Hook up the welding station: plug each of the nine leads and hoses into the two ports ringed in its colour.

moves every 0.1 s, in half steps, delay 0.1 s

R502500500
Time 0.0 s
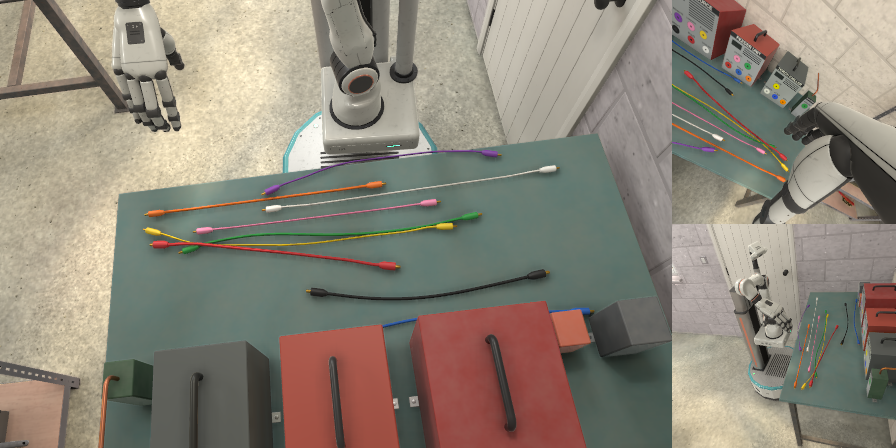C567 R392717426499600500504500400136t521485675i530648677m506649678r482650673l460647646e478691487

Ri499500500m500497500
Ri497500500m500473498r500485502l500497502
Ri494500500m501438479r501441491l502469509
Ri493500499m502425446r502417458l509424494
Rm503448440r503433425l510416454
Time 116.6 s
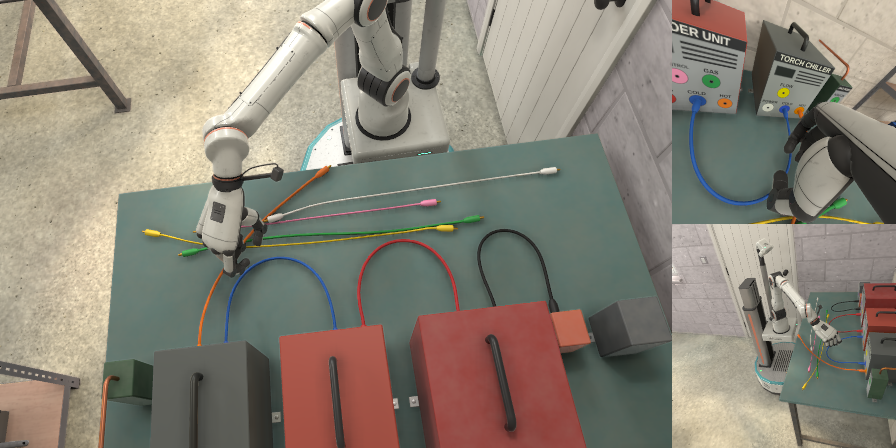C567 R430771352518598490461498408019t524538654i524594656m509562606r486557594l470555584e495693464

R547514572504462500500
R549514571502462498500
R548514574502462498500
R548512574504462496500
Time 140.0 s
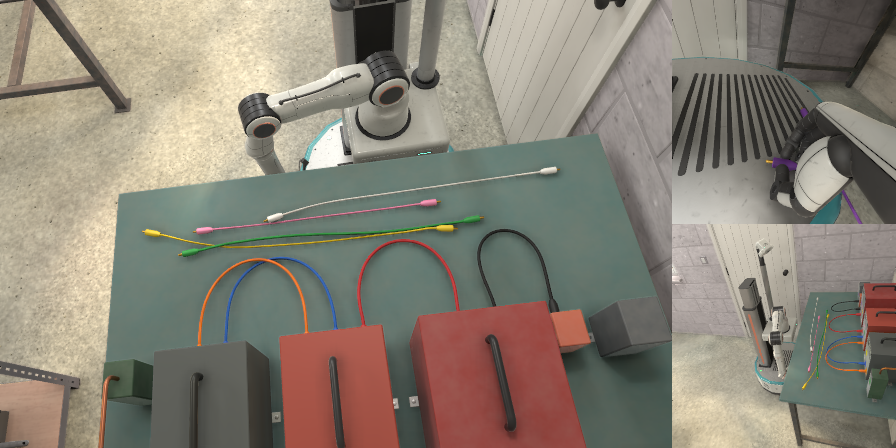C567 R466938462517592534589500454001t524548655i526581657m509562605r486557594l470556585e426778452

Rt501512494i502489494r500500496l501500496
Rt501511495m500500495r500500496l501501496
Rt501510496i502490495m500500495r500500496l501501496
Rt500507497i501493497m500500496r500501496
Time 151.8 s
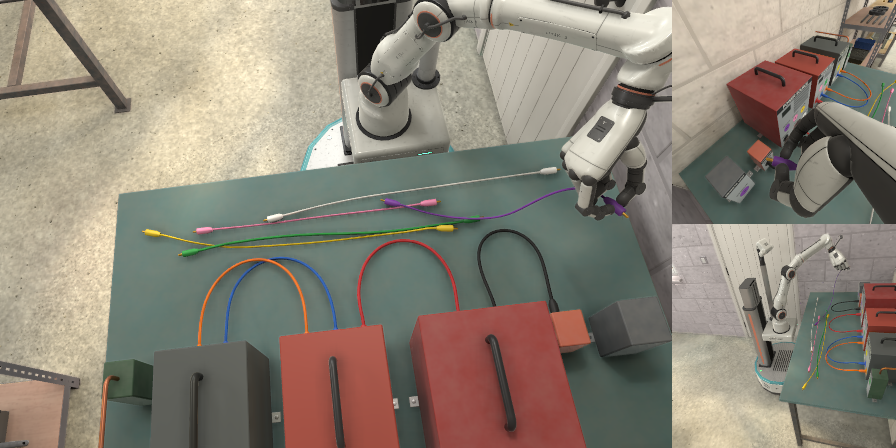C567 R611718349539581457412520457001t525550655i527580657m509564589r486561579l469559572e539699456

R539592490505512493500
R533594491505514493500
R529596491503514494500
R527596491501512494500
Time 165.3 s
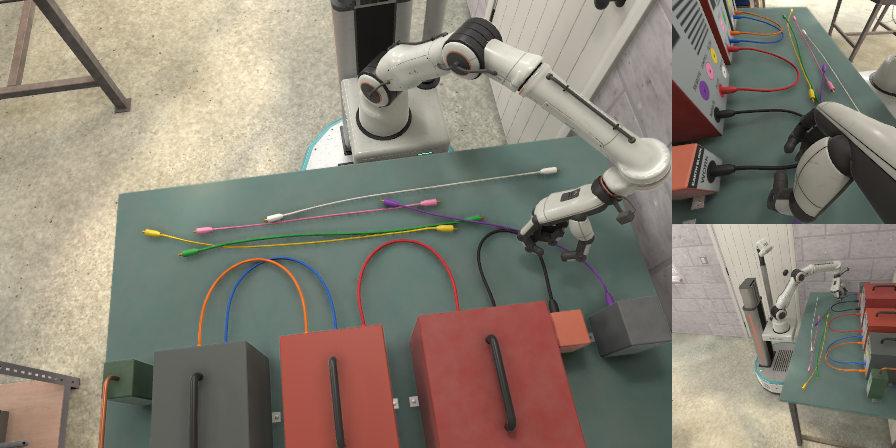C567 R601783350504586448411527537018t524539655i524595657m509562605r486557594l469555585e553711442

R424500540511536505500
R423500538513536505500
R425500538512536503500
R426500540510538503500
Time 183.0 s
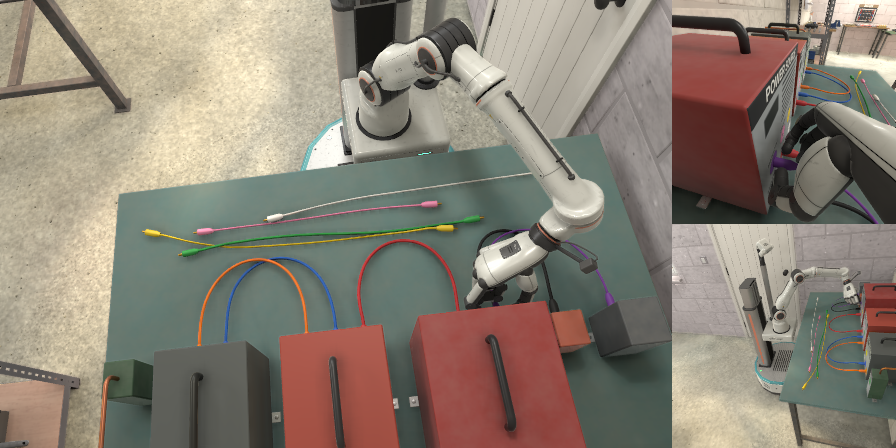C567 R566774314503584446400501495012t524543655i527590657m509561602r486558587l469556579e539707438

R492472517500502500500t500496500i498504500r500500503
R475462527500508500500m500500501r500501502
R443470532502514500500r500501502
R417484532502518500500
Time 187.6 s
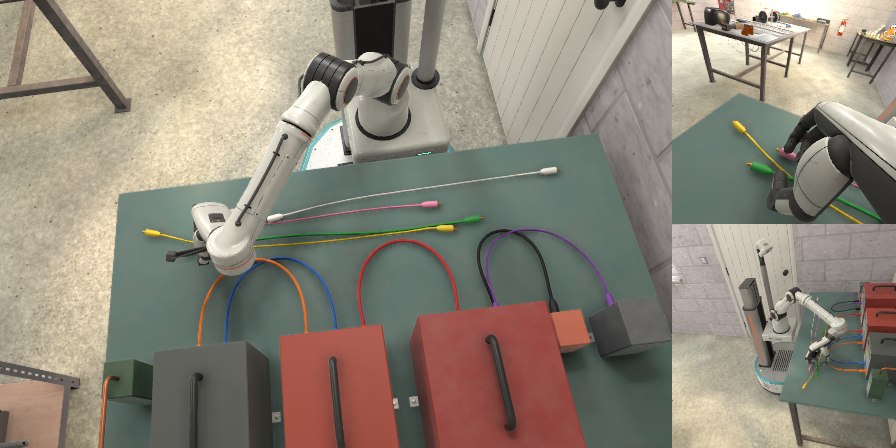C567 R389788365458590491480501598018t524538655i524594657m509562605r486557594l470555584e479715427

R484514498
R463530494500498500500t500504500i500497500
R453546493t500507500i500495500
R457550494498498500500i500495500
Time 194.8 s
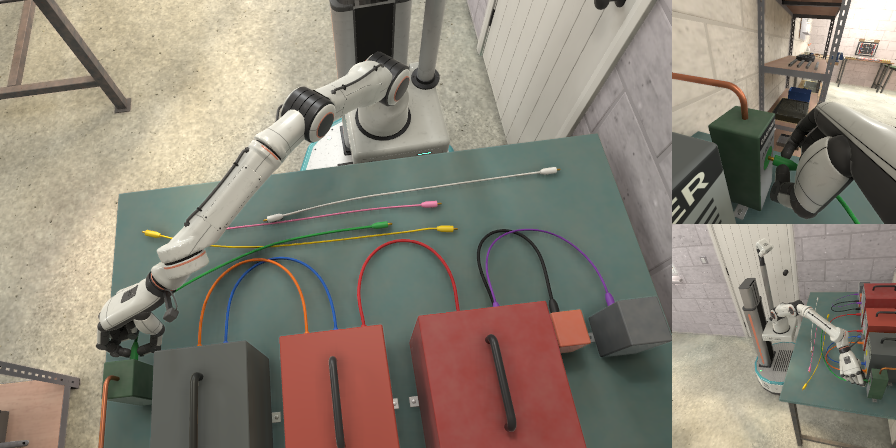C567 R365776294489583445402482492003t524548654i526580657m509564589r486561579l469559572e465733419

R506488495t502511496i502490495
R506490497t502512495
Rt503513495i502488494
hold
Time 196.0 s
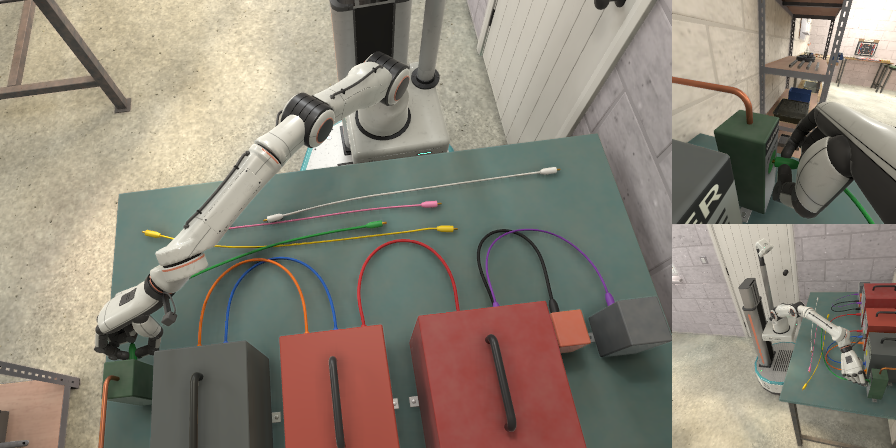C567 R365774292489583445402482493001t521550654i526580656m509564589r486561579l469559572e464736417

hold
hold
hold
R512498483
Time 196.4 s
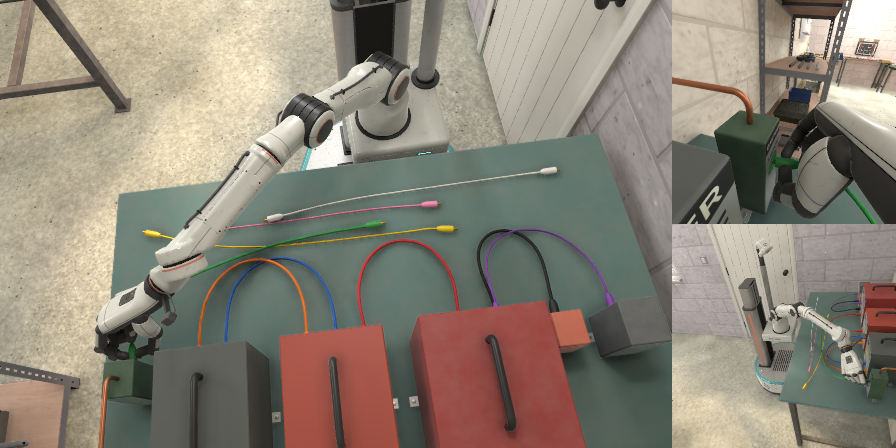C567 R365774292489583445402482493001t520550654i526580656m509564589r486561579l469559572e464736417

R514500480
R516500480
R518502478
hold
hold
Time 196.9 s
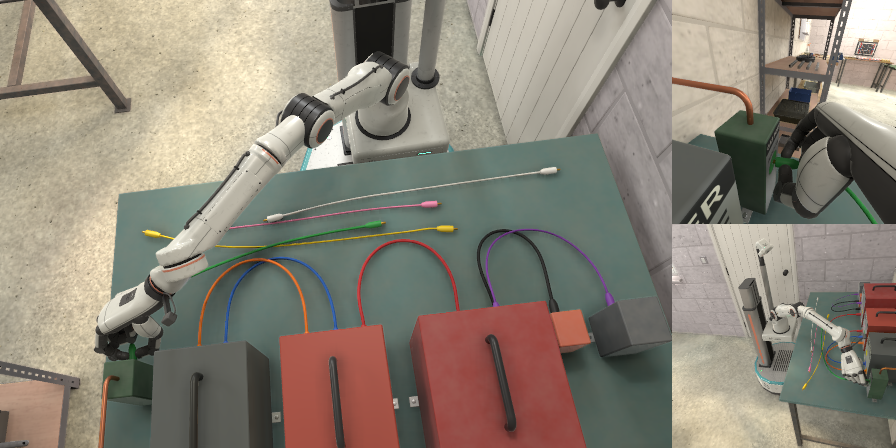C567 R365774292489583445402482493001t520550653i526580656m509564589r486561579l469559572e464736417

R518502478
R520504476
R522506476
R521506474
R521506474
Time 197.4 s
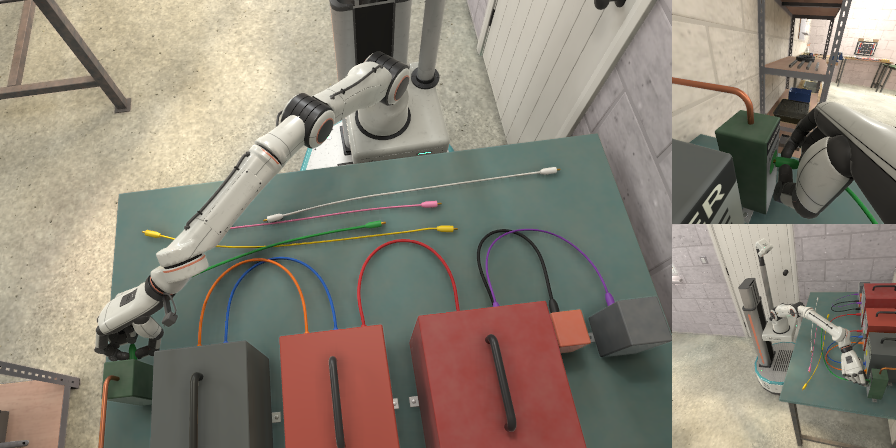C567 R365775292489583445402482493000t520550653i526580656m509564589r486561579l469559572e465736417

hold
hold
R517504486
R516504494
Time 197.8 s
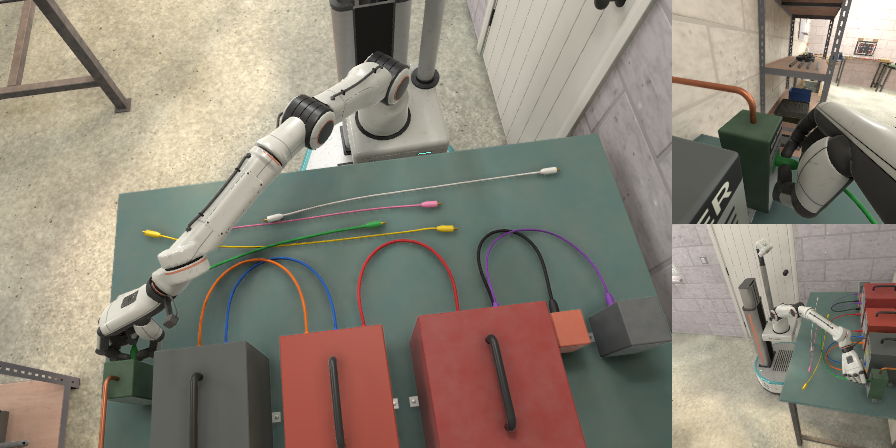C567 R365775291488582445402482493001t521550653i526580656m509564589r486561579l469559572e465736417

R512504499
R510504503
R510504503
hold
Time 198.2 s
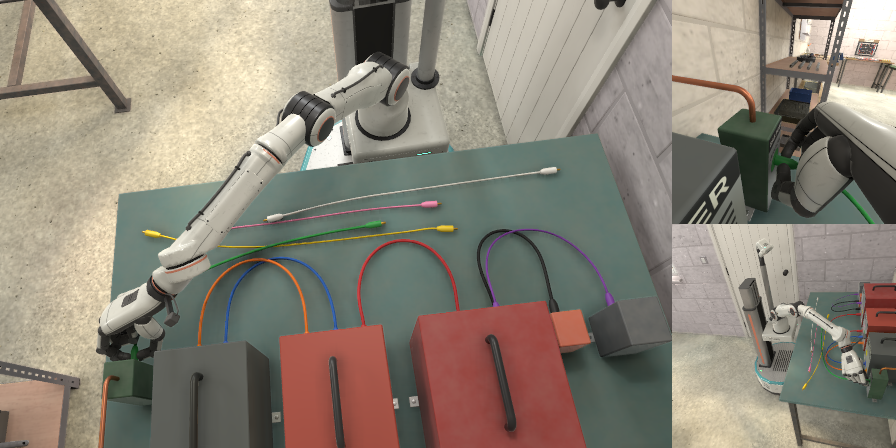C567 R366775292489583445402482493001t523550654i526581656m509564589r486561579l469559572e465734418

hold
R510502499t501508496i502490496
R508500499t499500500i500499500l500500501
Rt500499500i500501500l500500501
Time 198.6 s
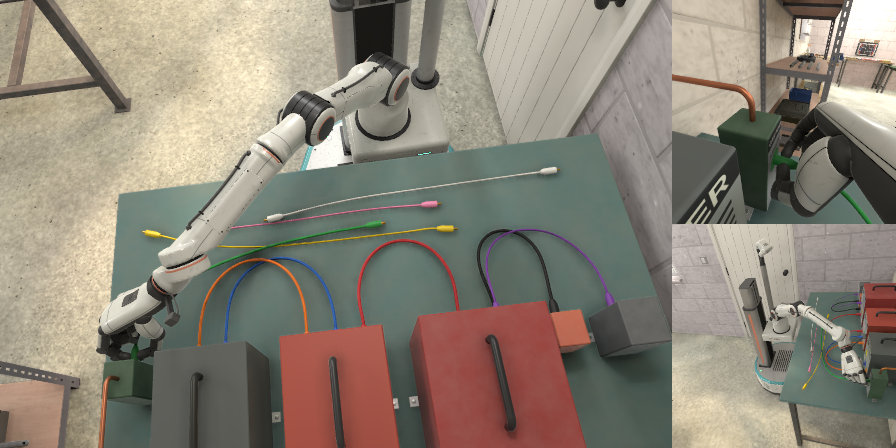C567 R366775292489583445402482492001t524550654i526582657m509564589r486561579l469559572e465734418

Rt500498500l501500500
Rt500498499i500501499l501500500
Rt500497499i500501499
Rt501494500i499507499m500499506r500498505l501497503
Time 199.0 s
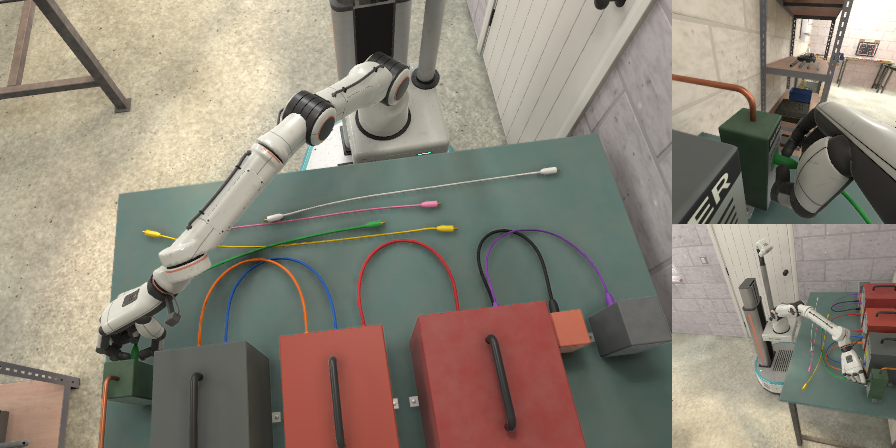C567 R366775292489583445402482492005t523548654i525584657m509564589r486561579l469559572e465734418

Rt501496501i499507500m500499508l501496505
Ri499506500m500499508r500497509l501498507
R502494504t500499500i500501500m499500508r500499506l501499505
R503480512502498500500t500495500i500503500m499499508r500500505
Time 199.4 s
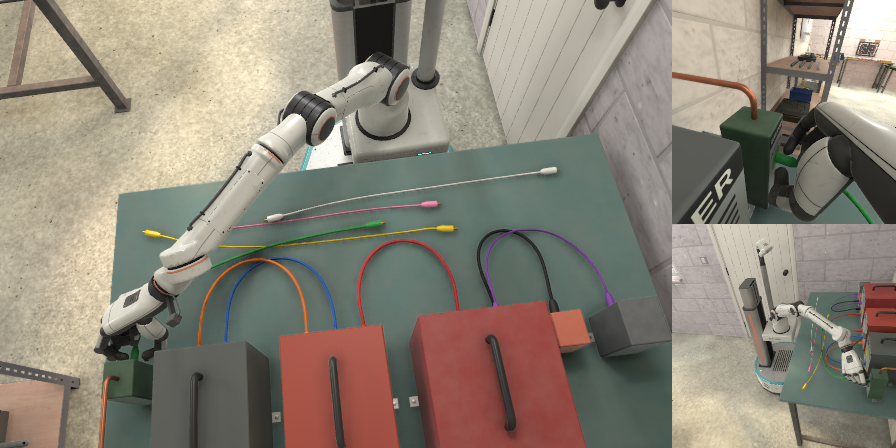C567 R367776291489583445402482492013t524543655i524592656m509563597r486558585l469556577e466734418

R506462521504496500500r500500503l501500502
R524450536510490501500m500500503r500500503l501500502
R545452546518484500500r500500503l501500503
R561460550524482502500m500500501
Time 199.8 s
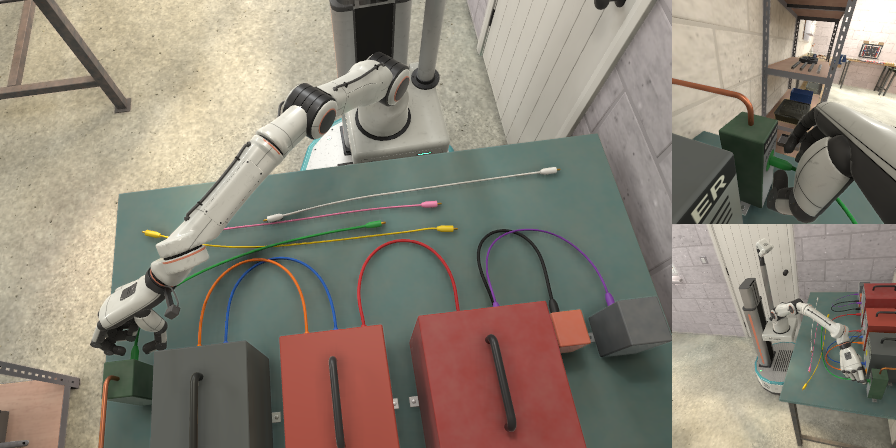C567 R370768297491586450403482486019t524539655i524595656m509562605r486558591l470555582e469725423

R571472551526480501500r500499502l500500502
R580482554524474502500
R586486560520470502500
R591490561514468501500
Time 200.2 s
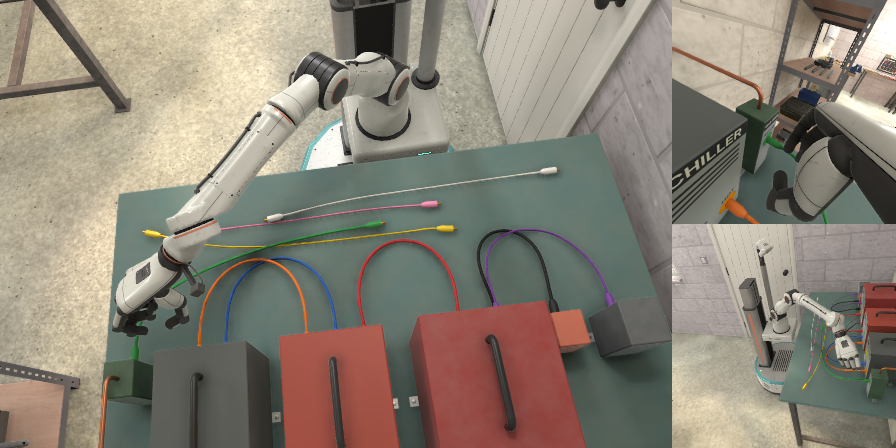C567 R383764307496593463406483470019t524538655i524595656m509562605r486557594l469555584e475714431

R593492561512468499500
R591494563510466497500
R591496563508466497500
R589498563506466495500
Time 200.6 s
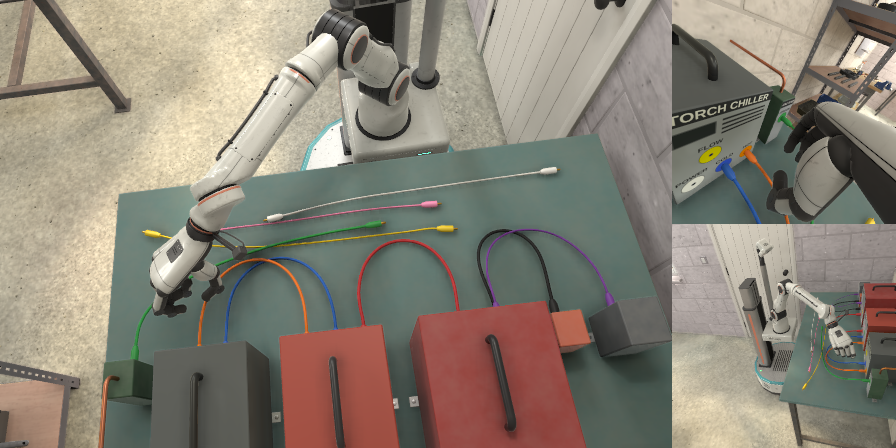C567 R403763320502596471416485447019t524538655i524595656m509562605r486557594l469555584e486701446

R591498561506464495500
R591498561506464495500
R593498561506466495500
R591498561508466495500
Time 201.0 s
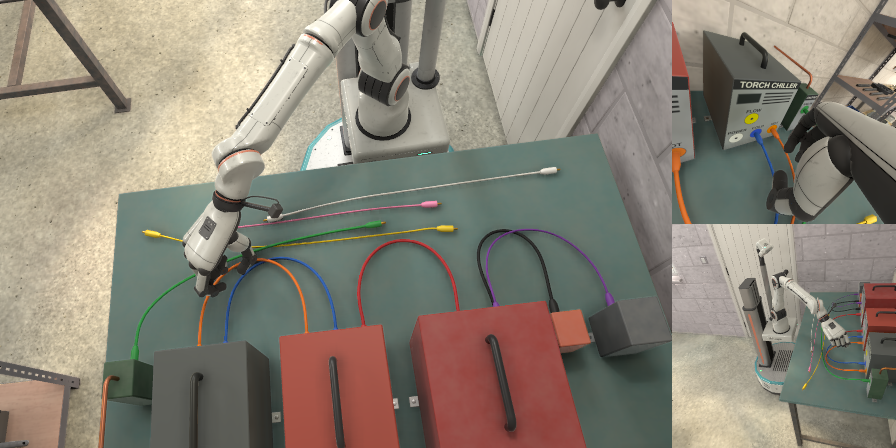C567 R426763336510597476435488425019t524538655i524595656m509562605r486557594l469555584e498693464

R590498559508464497500
R590498559506464497500
R590500559506464497500
R590502559506464495500
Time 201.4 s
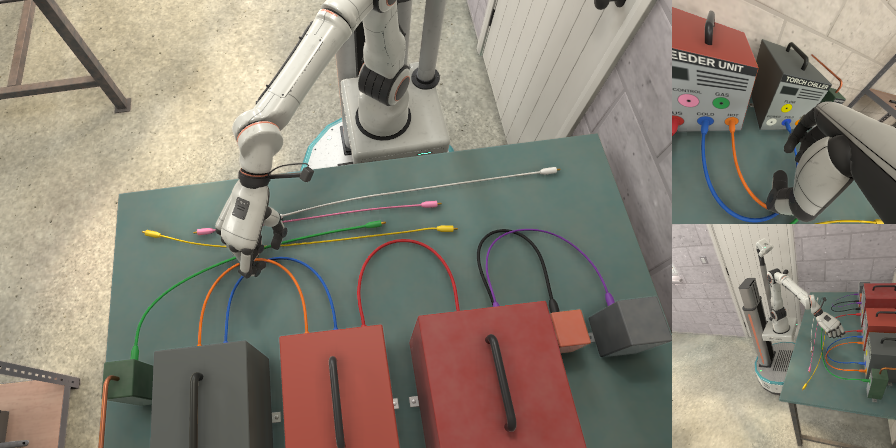C567 R445763349514598483456491411019t524538655i524595656m509562605r486557594l469555584e507691476

R590506559505464493500
R588514560505464493500
R588522558505464491500
R584532554505464485500
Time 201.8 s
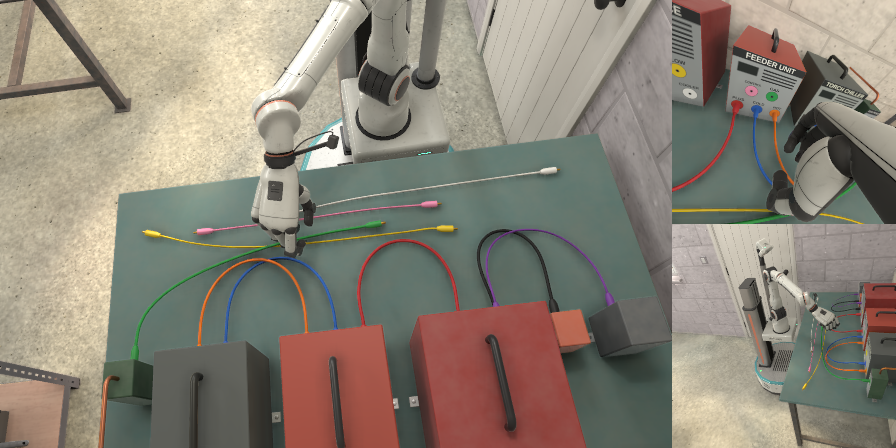C567 R463765361518598490478494403019t524538655i524595656m509562605r486557594l469555584e512691484

R579542550504466481500
R571556547506468477500
R562566542506470475500
R547566531506476479500
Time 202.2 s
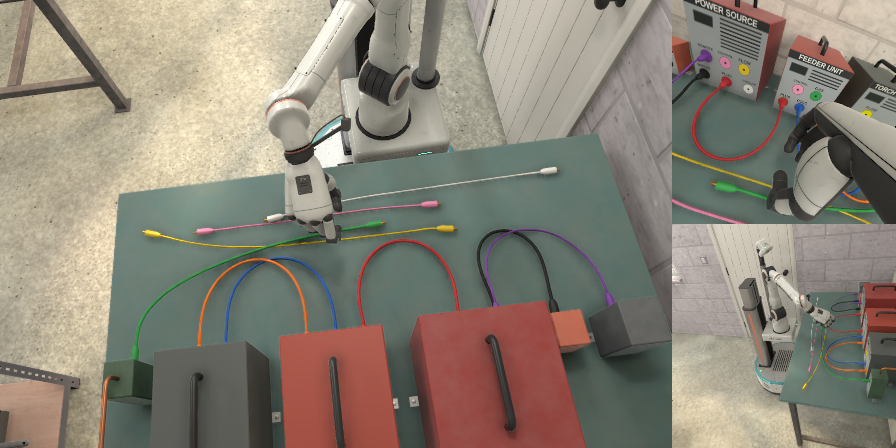C567 R481774372530595498502497400019t524538655i524595656m509562605r486557594l469555584e515691487

R536560522506482483500
R521548514503488490500
R509536505501494494500
R502520502502498498500
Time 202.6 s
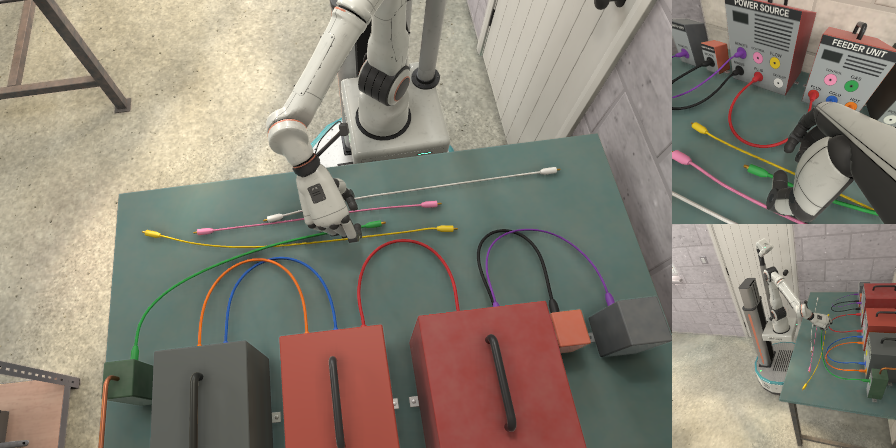C567 R489787378540592506516499401019t524538655i524595656m509562605r486557594l469555584e511691482

hold
hold
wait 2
R500500500
R498502500
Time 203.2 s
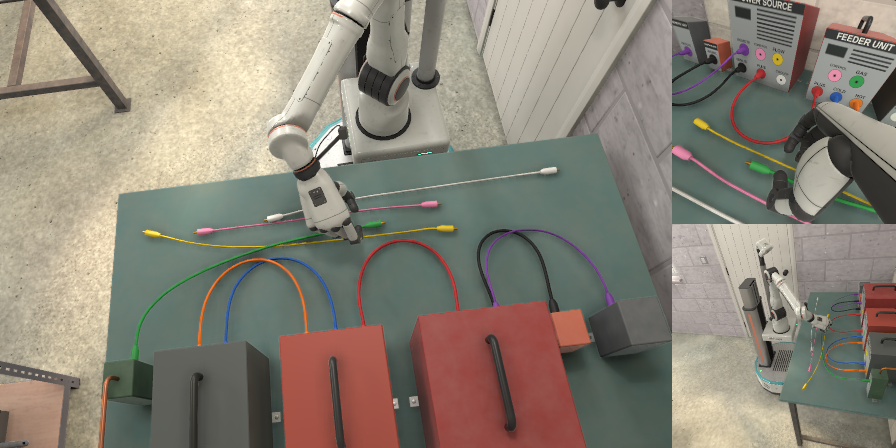C567 R490789378541591507517500402019t524538655i524595656m509562605r486557594l469555584e510691480

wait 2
R500498500
hold
R502500500
R519512504
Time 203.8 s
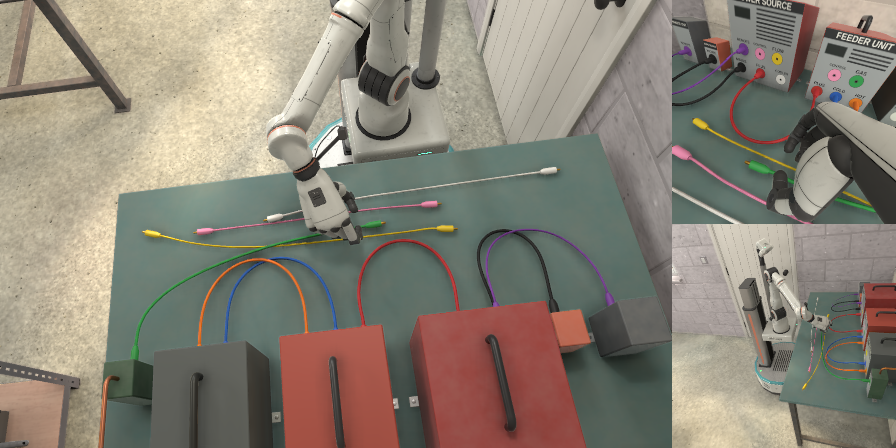C567 R489790378541591507517500402019t524538655i524595656m509562605r486557594l469555584e510691480

R537524508t500502500i500498500
R547538511498502500500t500508500i500492500
R547548511t500501500i500499500
R533548507500502500500t500503498i500497498m500500498r500500498l501501499
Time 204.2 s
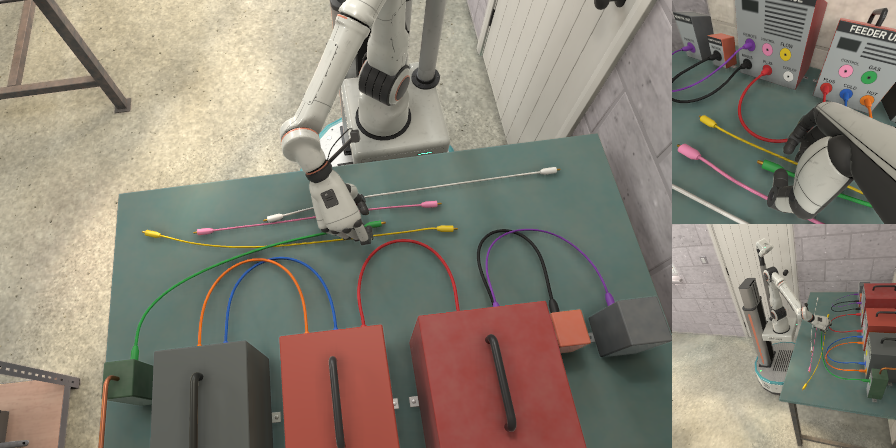C567 R497796379541591506517499401012t524543655i524591657m509561605r486557594l469555584e511691482

R512538503t500501500i500496500m500500501r500500499l501500500
R502522502m500500501r500500501
Rt500503501i500496501r500500501l500500501
R500502502t500504500i500496500
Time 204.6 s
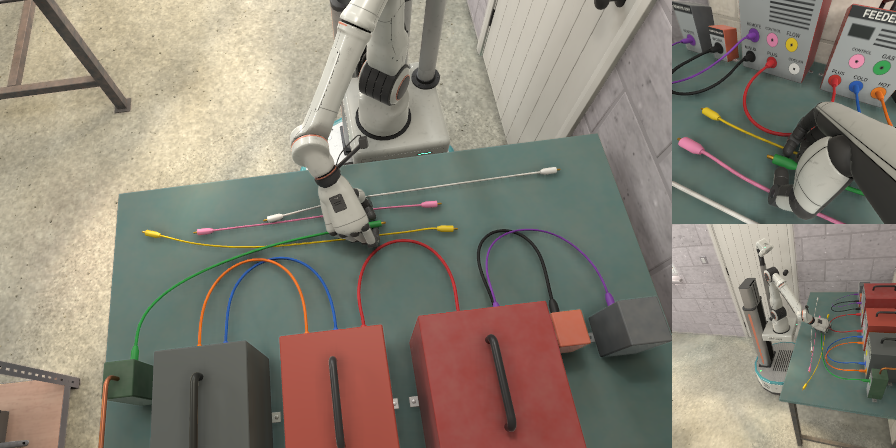C567 R500803380541591506516499401010t524544655i525588657m509561605r486557594l470555584e510691481

Ri501495500
Rt500503500i501494500
Rt500503500i501495500
Rt500503500i500494500
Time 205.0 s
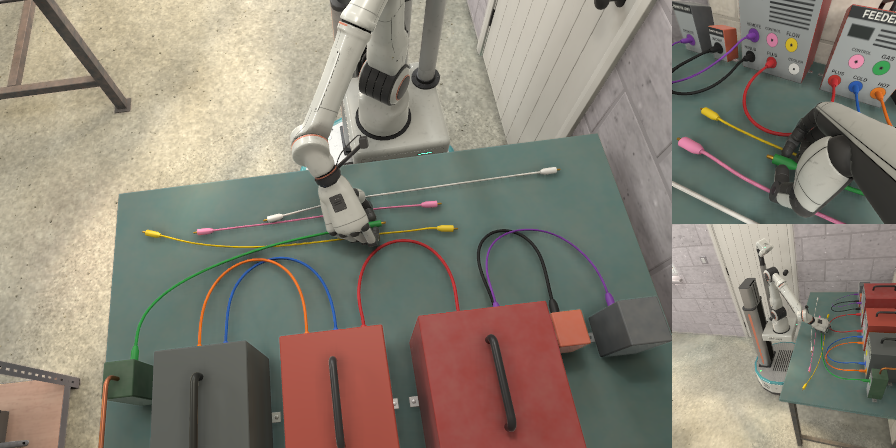C567 R500803380541591506516499401003t524548655i526584657m509561605r486557594l470556585e510691481

R500502502500500500500t500500499i500498499
Rt501505497i501493496m500500497r500500497l501500498
Rt501510495i502489494m500499495r500500496l501500496
Rt501512495i502487494r500500496l501501496
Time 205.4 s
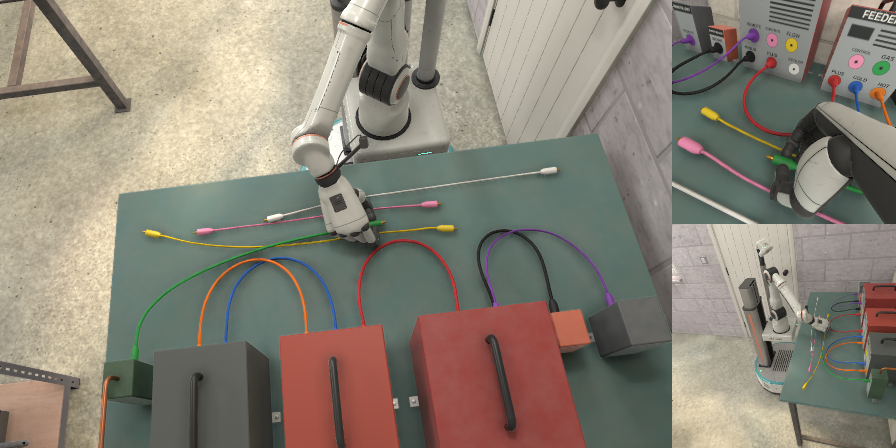C567 R500803380541591506516499401001t524549654i526582656m509561604r486557592l470556583e510691481

Rm500500495r500500496l501501496
Ri502489495m500500495r500500496l501501496
Rm500500496r500501496
Rm500500496r500501496l500501497
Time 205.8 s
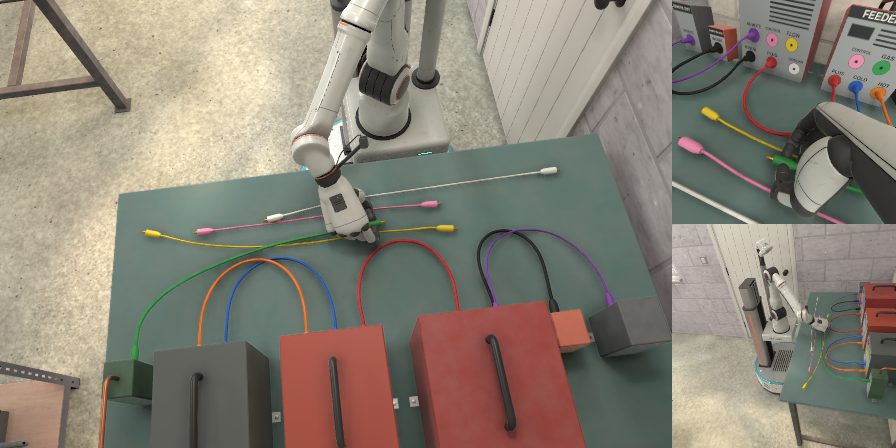C567 R500803380541591506516499401000t524550654i526581656m509561597r486557587l470557578e510691481

Rm500500496r500501496l500501497
R500498500m500500496r499501496l500501497
R500480500500502500500m500501497r499501497l500501497
R498456500500506500500
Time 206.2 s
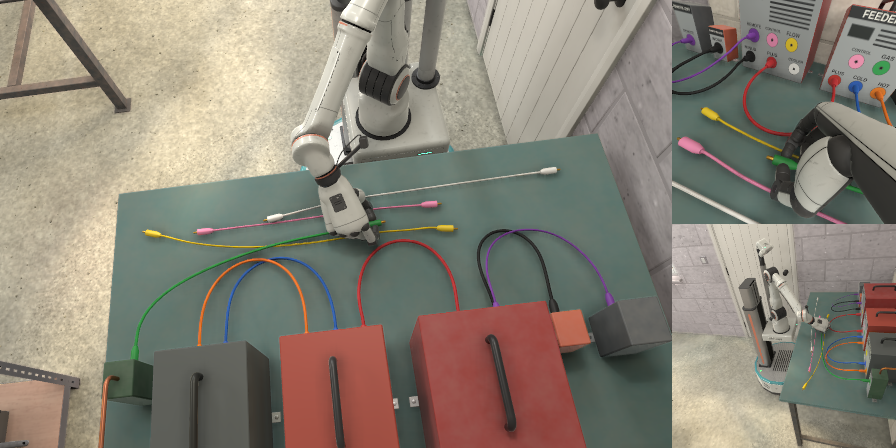C567 R500803380541591506516499401000t524550654i526581656m509561592r486558582l470558574e510691481

R491430495500516498500m500502498r500502498l500501499
R487412487500524498500
R482402484502530498500
R480398480502534498500m500501499r499502499
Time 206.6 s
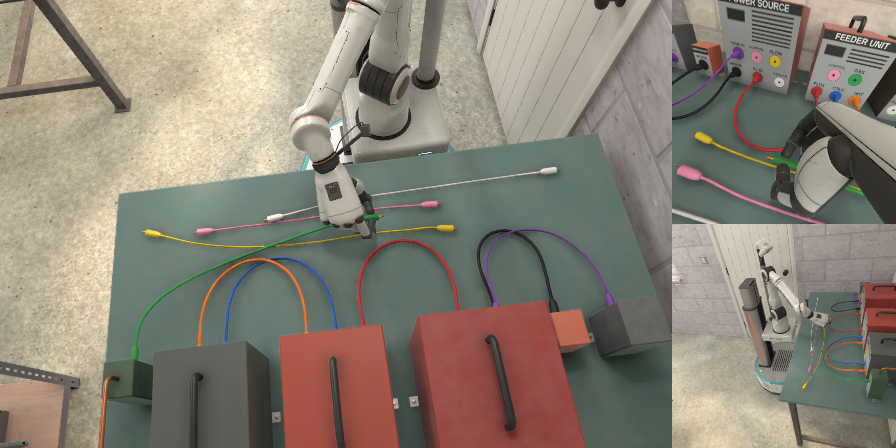C567 R498787378542591500502499400001t524550654i526581656m509563590r486560580l469559573e516691490

R476408476500536498500
R473422473500536498500
R469434467500536496500
R464450461498536498500
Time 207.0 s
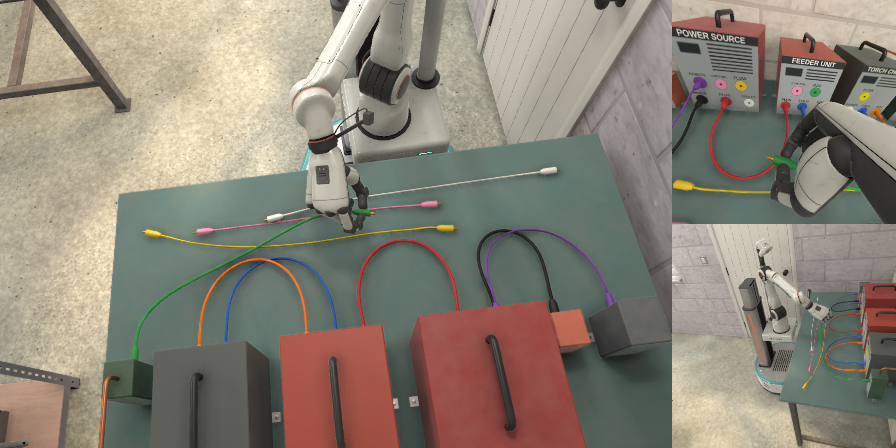C567 R492766371543589487471499404001t524550654i526581656m509564589r485561579l469560572e522694500

R458464458498536498500
R457474454498536498500
R455484450498538498500
R451492449498538498500
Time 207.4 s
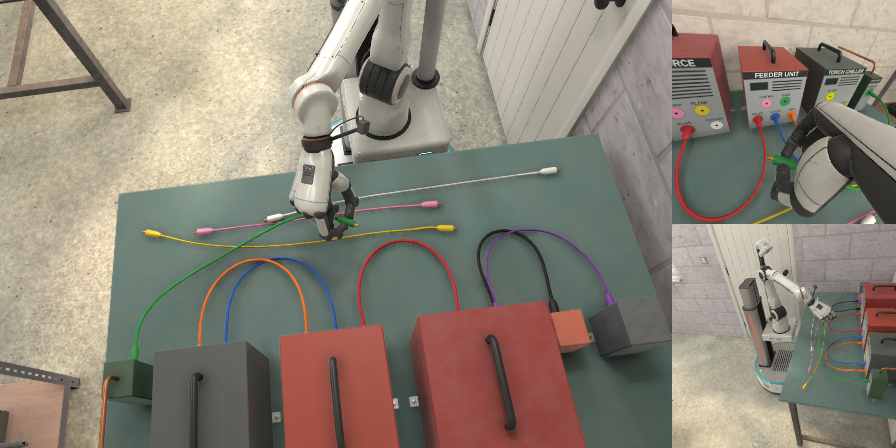C567 R484760362540588476449499414001t524550654i526581656m509564589r485561579l469560572e520693498

R448498447498538500500
R448504445498538500500
R448506445498538500500
R448506445498538500500
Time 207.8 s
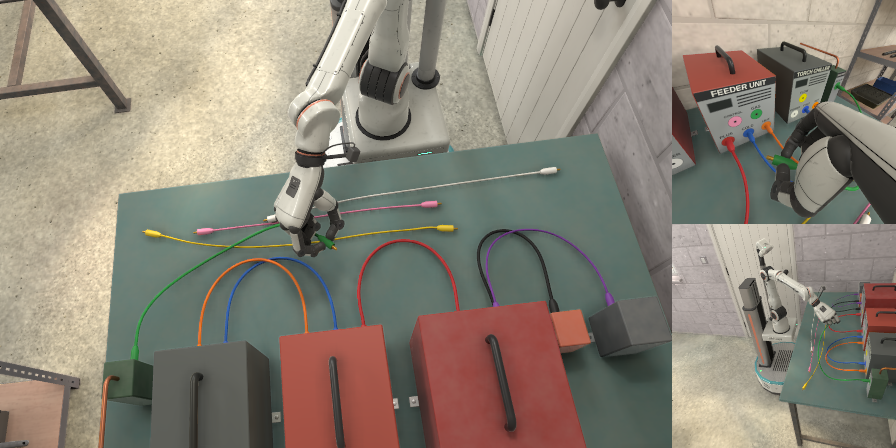C567 R472759349534587464427500431001t524550654i526581656m509564589r485561579l469560572e515692492

R448508443496538500500
R448510445496538500500
R448514445498538500500
R448520445498538502500
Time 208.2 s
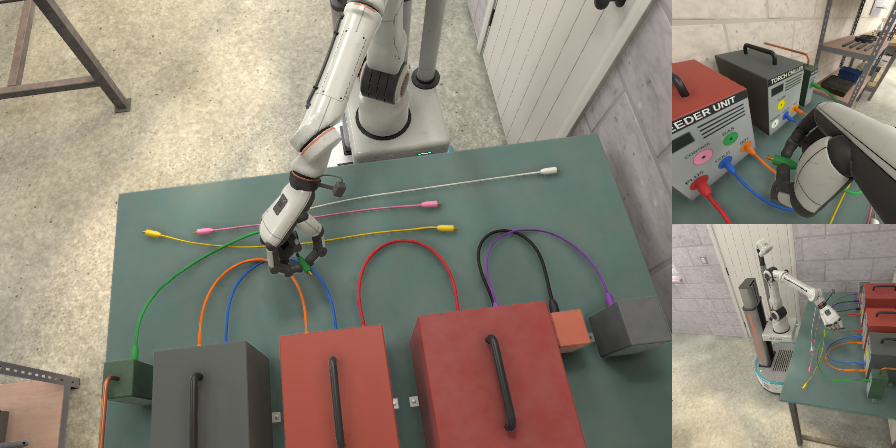C567 R460760336524586454411500454001t524550654i526581656m509564589r485561579l469560572e510691481

R452534444498538502500
R462544443496538502500
R503552445496534502500
R545552449498528502500
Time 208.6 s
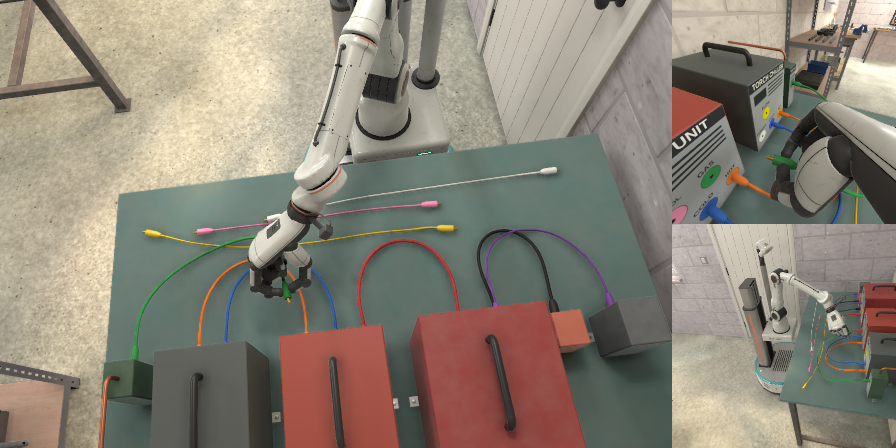C567 R451769322509585448401500483001t524550654i526581656m509564589r485561579l469560572e505693462

R566540461498520502500
R566526473498512502500
R551516485500508500500
R535510490
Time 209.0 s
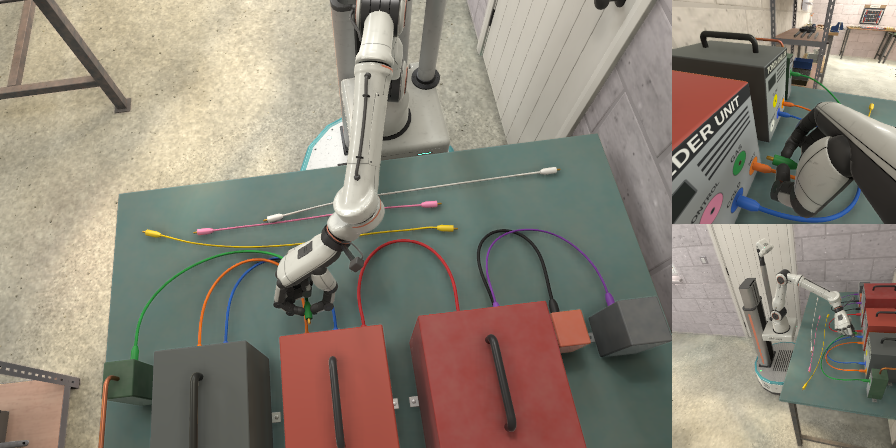C567 R463775315503584446400499493001t524550654i526581656m509564589r485561579l469560572e506694455

R518504496
hold
R500500502
hold
R500498500
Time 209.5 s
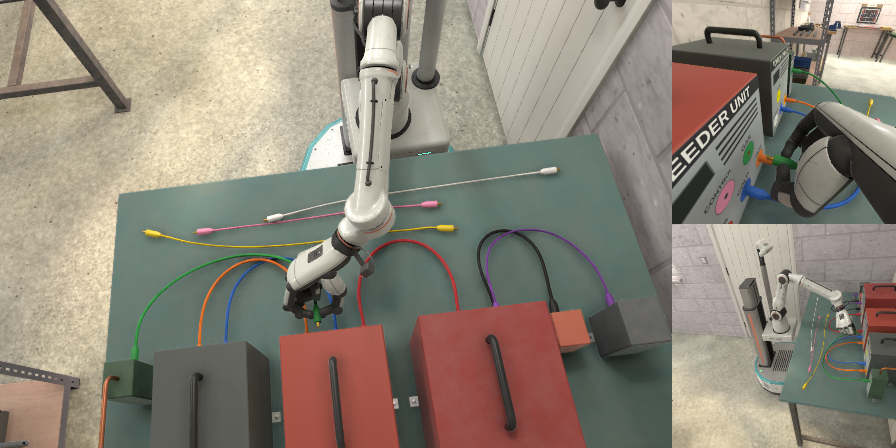C567 R467776314503584446400500494001t524550654i526581656m509564589r485561579l469560572e507695453

R503498486
R505498471
R507500467500502500500
R505498473
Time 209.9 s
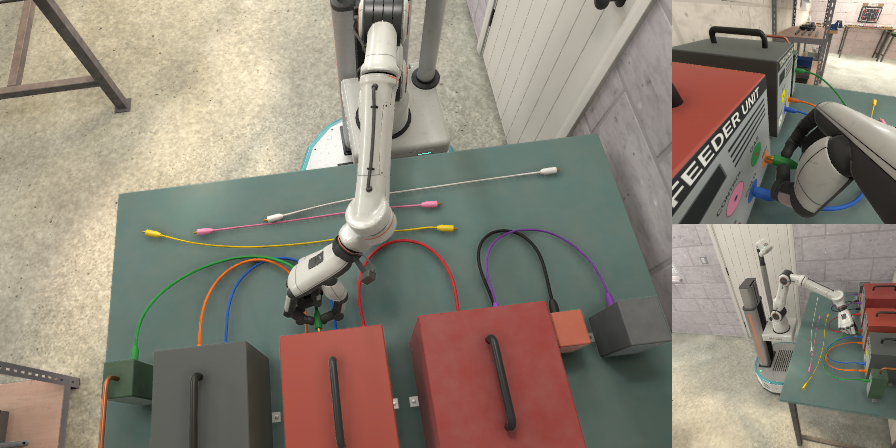C567 R467776310503585447400500495001t524550654i526581656m509564589r485561579l469560572e507696450

R502496484498500500500
R499496492
R500496496
R500498496
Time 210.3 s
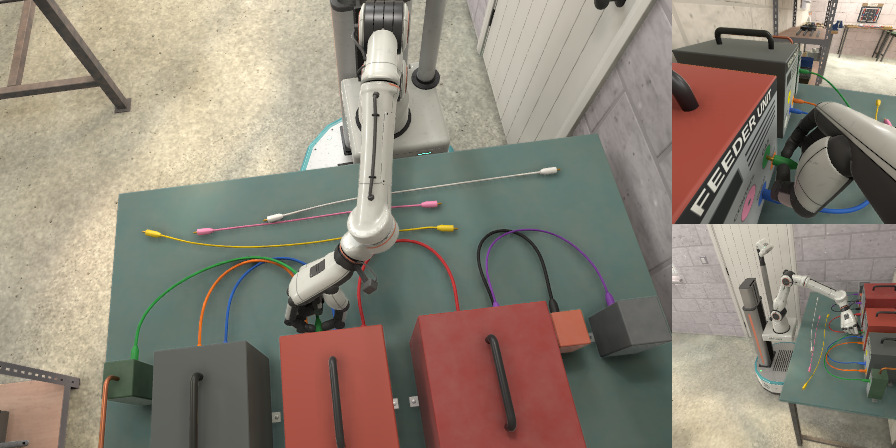C567 R468776306503584446400500495001t524550654i526581656m509564589r485561579l469560572e507697446

R502498496
R502498496
R502494496
R502492496
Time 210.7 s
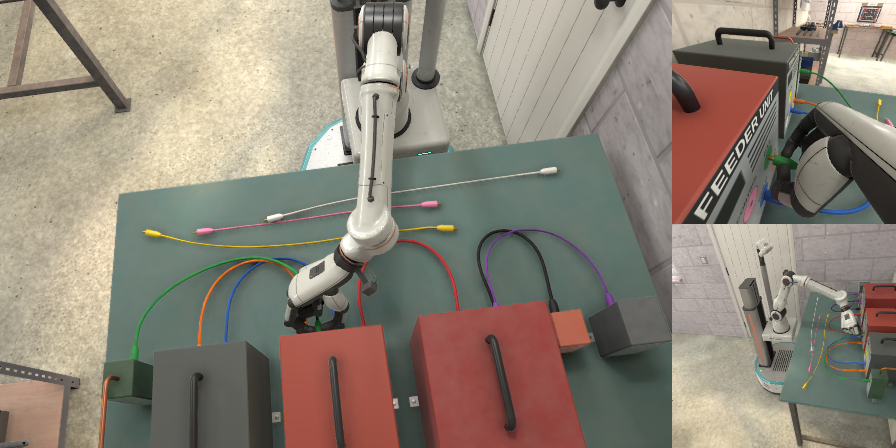C567 R468776305503584446400500495001t523550654i526581656m509564589r485561579l469560572e507698445

R504490496
R504488496
hold
hold
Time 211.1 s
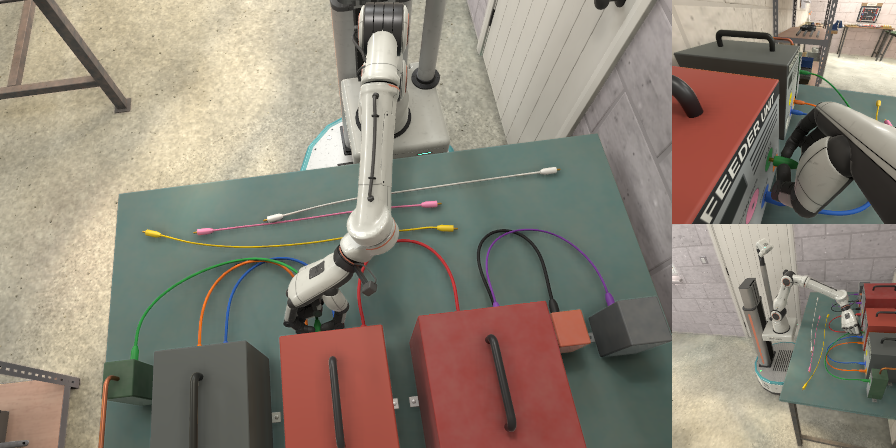C567 R468775305502584446400500495001t523550654i526581656m509564589r485561579l469560572e507698445

hold
hold
R505494491t504513494i503486493
R505494487t504516493i503484492
R507496487i503484491
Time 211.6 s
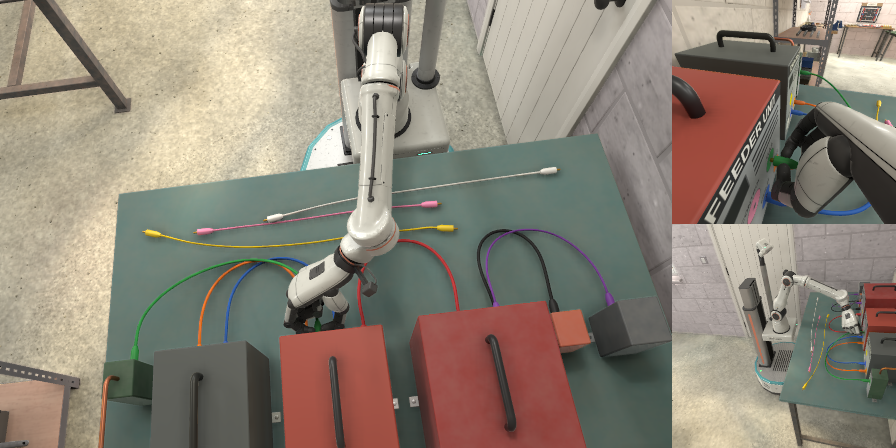C567 R468775304502584446400500495001t523550654i526581656m509564589r485561579l469560572e507698445

R507494485
R506494483
R508496481
hold
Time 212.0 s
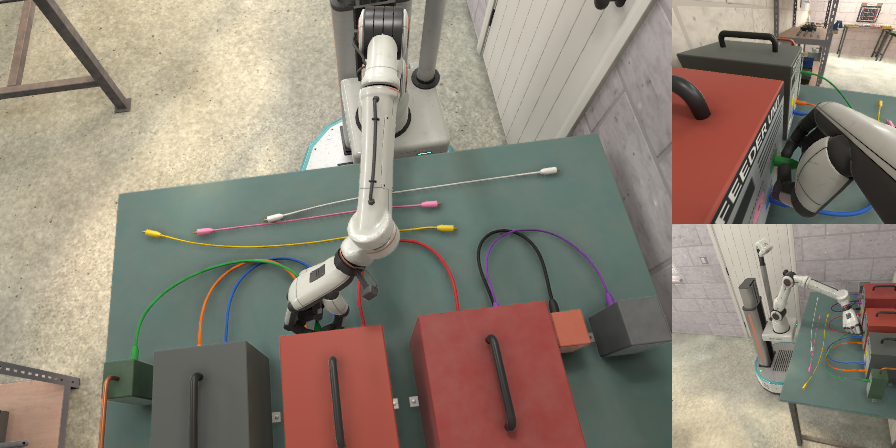C567 R468775303502584446400500496000t522551654i526581656m509564589r485561579l469560572e507699443

R507494489
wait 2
R505496493
R504496498
R502496502
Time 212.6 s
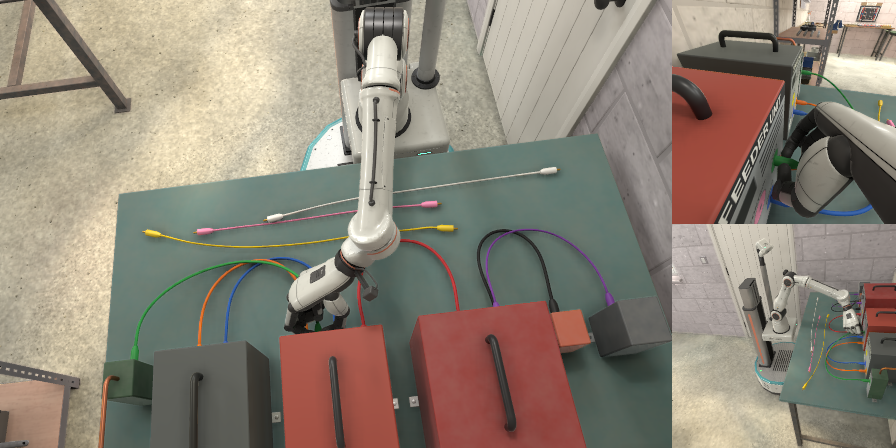C567 R468775303502584446400500496000t522551654i526581656m509564589r485561579l469560572e507699443

R501496506
hold
hold
Rt502512494i502488494
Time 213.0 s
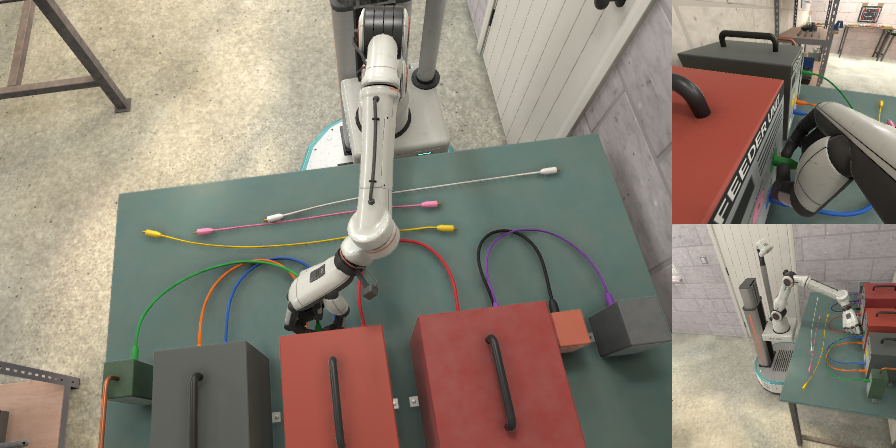C567 R468775303503584446400500495001t524551654i526581656m509564589r485561579l469560572e507698444

R502494502t501504498i501496498
Rt500499500i500501500
R500494504t500499500
Rt500498500i500501500
Rt500498500i500501499
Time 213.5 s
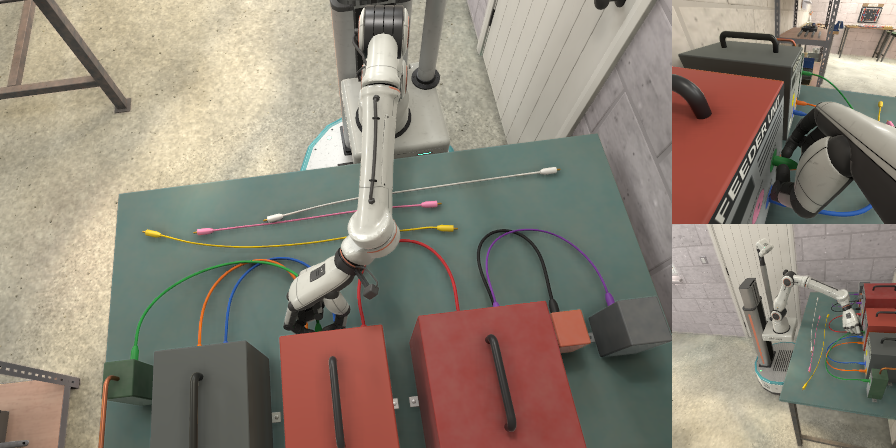C567 R468774303503584446400500495004t523549654i526583657m509564589r485561579l469560572e507698444

R500498502t500495500i499506499m500499503r500499502l500499502
Rt501495500i499507500m500499508r500500505l500500504
Rm500497510r500498505l501497507
Rm500499510r501496506l502496506
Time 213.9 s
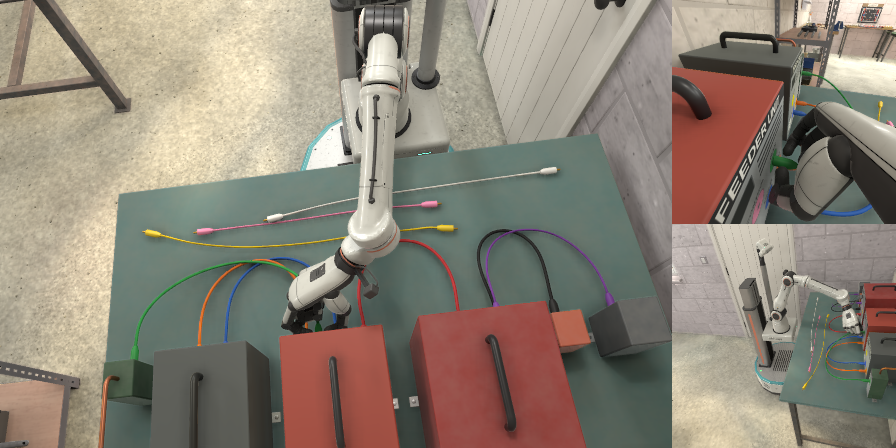C567 R468774303503584446400500495011t524544654i525589656m509563595r485560583l468559576e507698444

Rm500500508r500497506l501498506
Rm500500503r500500503l501499505
Rm500500503r500500503l501500503
Rr500500503l501500502
